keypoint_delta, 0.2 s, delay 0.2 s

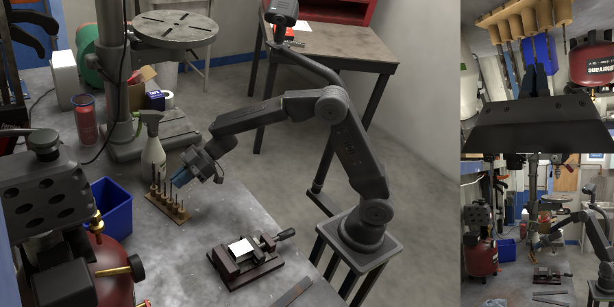R -72 730 773, -71 54 -46, 54 0 -84, 4. Camera 839, 7 62 78, 99 -11 0

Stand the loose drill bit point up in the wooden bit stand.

R499504500503501496498501504
